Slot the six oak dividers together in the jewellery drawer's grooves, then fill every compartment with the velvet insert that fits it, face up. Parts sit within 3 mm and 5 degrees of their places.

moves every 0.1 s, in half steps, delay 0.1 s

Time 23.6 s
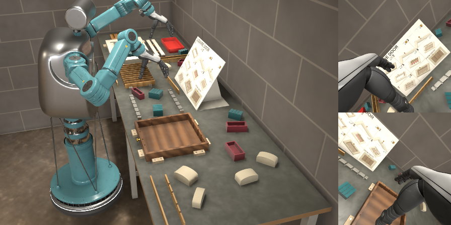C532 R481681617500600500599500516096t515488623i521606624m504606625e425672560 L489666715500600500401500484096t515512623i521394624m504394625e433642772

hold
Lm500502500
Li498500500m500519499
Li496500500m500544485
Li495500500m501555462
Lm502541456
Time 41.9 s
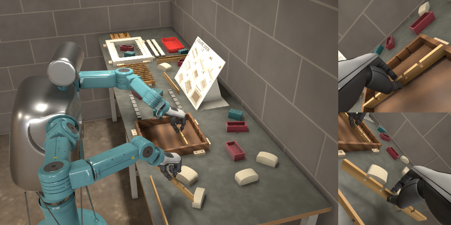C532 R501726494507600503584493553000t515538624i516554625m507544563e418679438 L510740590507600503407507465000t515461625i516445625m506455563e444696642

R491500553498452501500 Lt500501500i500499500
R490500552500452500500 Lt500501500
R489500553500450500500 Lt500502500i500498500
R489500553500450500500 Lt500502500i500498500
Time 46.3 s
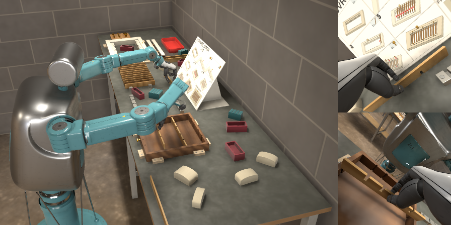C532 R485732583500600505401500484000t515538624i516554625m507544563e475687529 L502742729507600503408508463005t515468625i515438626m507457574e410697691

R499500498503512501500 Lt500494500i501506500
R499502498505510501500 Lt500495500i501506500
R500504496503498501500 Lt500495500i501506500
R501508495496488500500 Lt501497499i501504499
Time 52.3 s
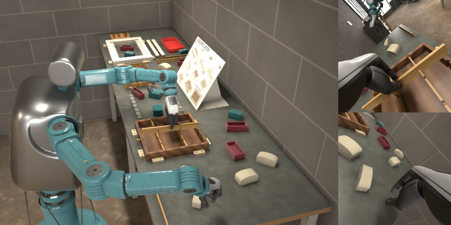C532 R534731464506600506575492565009t515530625i515564625m507544574e445690449 L501727580496600498466501594000t515461624i516445626m507455563e443694647

hold
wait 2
L501510502
L500520504501498497500
L500522504
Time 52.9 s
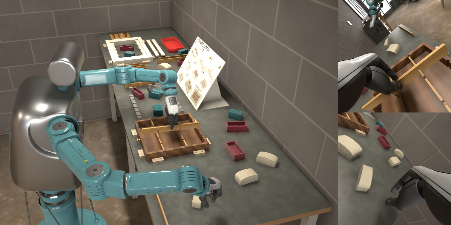C532 R534731465506600505575492566009t515530625i515564625m507544574e445690449 L501728580496600498466501594000t515461624i516445626m507455563e443694647

L499518503501502497500
L500510500500506500500
L499504498500508500500
L499500498500510500500
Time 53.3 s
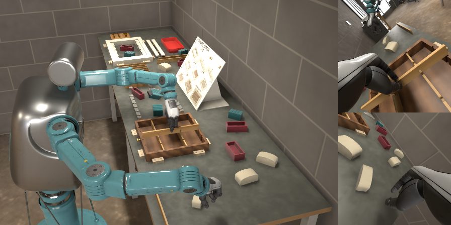C532 R534731465506600505575492566009t515530625i515564625m507544574e445690449 L501732581497600498467501594000t515461624i516445626m507455563e442696648

L500500500500512500500
L503502501499512503500
L502502499499510505500
L503504501499498503500
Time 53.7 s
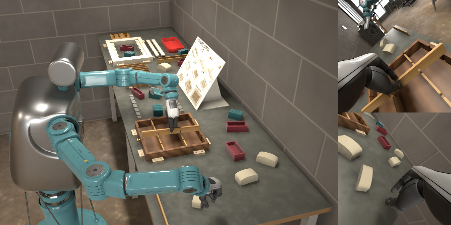C532 R534731465506600505575492566009t515530625i515564625m507544574e445690449 L502732581496600498475501597000t515461624i516445626m507455563e443696646

L504506500501488497500
L503508501502488492500
L500508500502492492500
R500500500 L502506499501494495500
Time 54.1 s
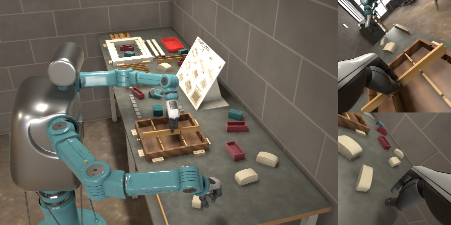C532 R534731465506600505575492566009t515530625i515564625m507544574e445690449 L502733581497600498471501596000t516461624i516445626m507455563e443697647

L502504496501494497500
L504504495
L502504496499496498500
L501504502493498495500
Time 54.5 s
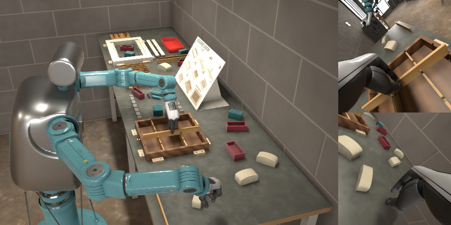C532 R534731465506600505575492566009t515530625i515564625m507544574e445690449 L502734580500600499467501595000t516461625i517446626m507455563e442698648

L498508508489502493500e489512529
Le491508521
Re497492499 L500502504
hold
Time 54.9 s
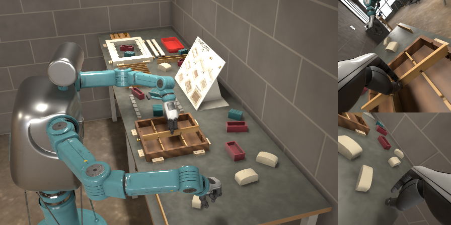C532 R534731465506600505575492566009t515530625i515564625m507544574e445690449 L502735581504600494468507594000t516462625i517446625m507455563e441699652

hold
hold
L500508500497500499500
L497516499
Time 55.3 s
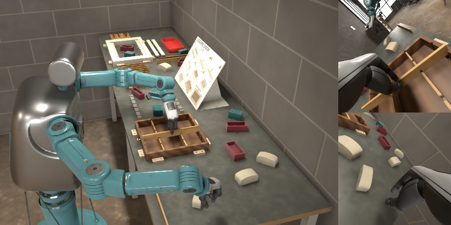C532 R534731465506600505575492566009t515530625i515564625m507544574e445689449 L502735581504600494468507594000t516462625i517446625m507455563e441699652

L500522500
L505522501
L504524500
L500524500t500491497i501508497
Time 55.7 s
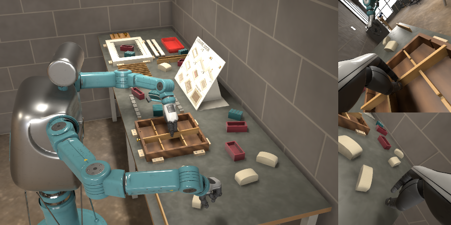C532 R534731465506600505575492566009t515530625i515564625m507544574e445689449 L502739581504600493468508594000t516462625i517446625m507455563e440702653

L500520500t500497499i500503499
Lt500501500i500499500
Lt500501500i500499500
Lt500502500i500498500
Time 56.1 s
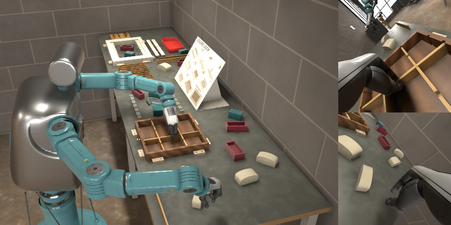C532 R534731465506600505575492566009t515530625i515564625m507544574e445689449 L502742581504600493468508594000t515463625i516445626m507455563e440704653

Lt500502500i500498500
Lt500506500i499494500m500500502
Li499493500m500499504
Lm500501505
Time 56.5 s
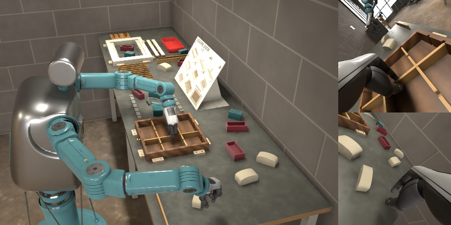C532 R534731465506600505575492566009t515530625i515564625m507544574e445689449 L502742581504600493468508594004t515467625i516441626m507455564e440704652

Lm500502507
hold
Lm500500502
Lm499500502
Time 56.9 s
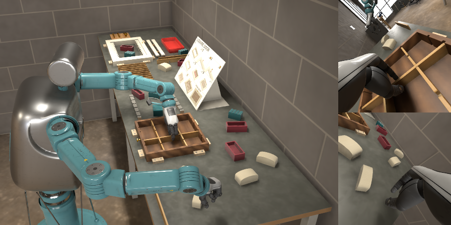C532 R534731465506600505575492566009t515530625i515564625m507544574e445689449 L502742581504600493468508594008t515470625i515436626m507456571e440704652

Lm499500502
hold
Lm500500502
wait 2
L500496500
L500472500
L498448504500498500500
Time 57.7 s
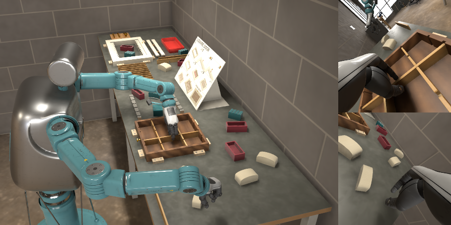C532 R534731465506600505575492566009t515530625i515564625m507544574e445689449 L502741581504600493468508594008t515470625i515436626m506457574e440704652

L487452526500488500500
L478470554500474500500e472480567
L467488583498460501500e451484595
L458496603498448501500
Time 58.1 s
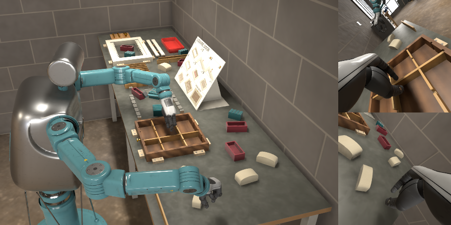C532 R534731465506600505575492566009t515530625i515564625m507544574e445689449 L499733588505600493456508589008t515470625i515436626m506456574e438699660

L448500615501442502500
L447500620501440502500
L445500621498438501500
L444502622498436501500
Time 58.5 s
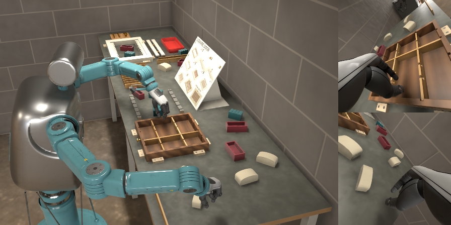C532 R534731465506600506575492566009t515530625i515564625m507544574e445689449 L488733613508600496423509563008t515470625i515436626m506456574e421697682

L443500621499438503500
L444500620501438502500e404486550
L443500618501438502500
L442500619501436502500
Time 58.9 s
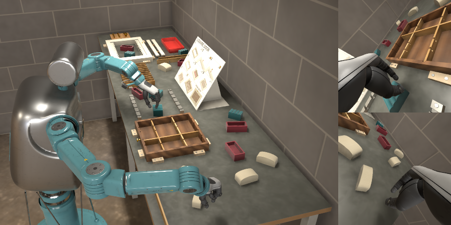C532 R534731465506600506575492566009t515530625i515564625m507544574e445689449 L477733639509600499403509522008t515470625i515436626m506456574e400696696

L441500617499436503500
L439500618499438503500
L438500617500438500500
L437502615500438500500
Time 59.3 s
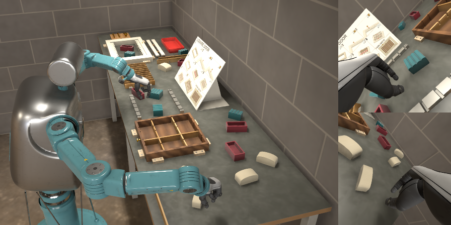C532 R534731465506600505575492566009t515530625i515564625m507544574e445689449 L464732665508600502403508476008t515470625i515436626m506456574e380694702

L436500613501438502500
L434500614501438502500
L431500613501438502500
L430500612501438502500
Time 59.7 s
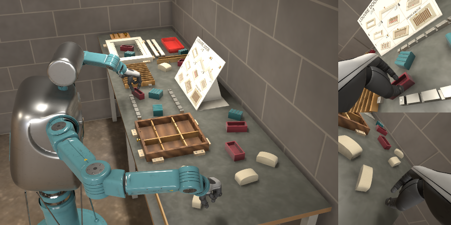C532 R534731465506600505575492566009t515530625i515564625m507544574e445689449 L450733689506600505424508436008t515470625i515436626m506456574e363692702

L429498610501436502500
L428498611501436502500
L427498609500438500500
L426498607502438499500e471498494
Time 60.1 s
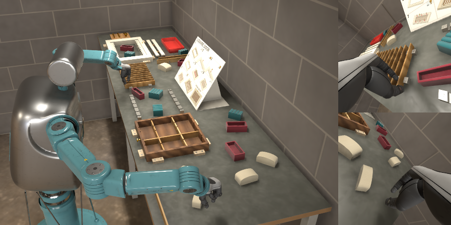C532 R534731465506600505575492566009t515530625i515564625m507544574e445689449 L435732713503600507461507408008t515470625i515436626m506456574e352690700

L423498607503438501500e481502495
L423498607501438502500e486502496
L423498607500438500500e495502499
L420498606500438500500
